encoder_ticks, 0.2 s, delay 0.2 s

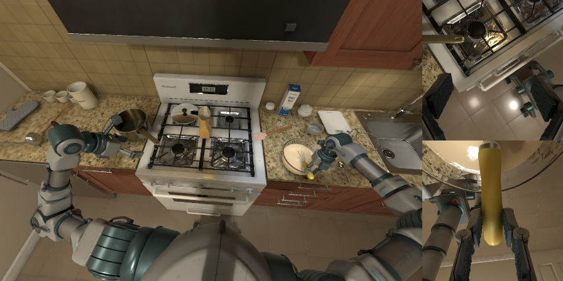R joints 90 62 -100 90 -86 87 32, 474 -394 150, -13 1 -99, -6 -100 0, 27. L joints 2 64 42 135 95 -105 -172, 333 379 352, 49 -28 -82, -49 -87 1, 96. Torso joints 505. Base. Camera 57 15 888, 56 11 -82, 20 -98 0
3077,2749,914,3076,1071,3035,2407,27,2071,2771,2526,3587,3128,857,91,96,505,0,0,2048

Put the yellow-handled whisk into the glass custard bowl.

3075,2750,914,3077,1069,3031,2407,0,2071,2771,2526,3586,3128,857,90,96,505,0,0,2048
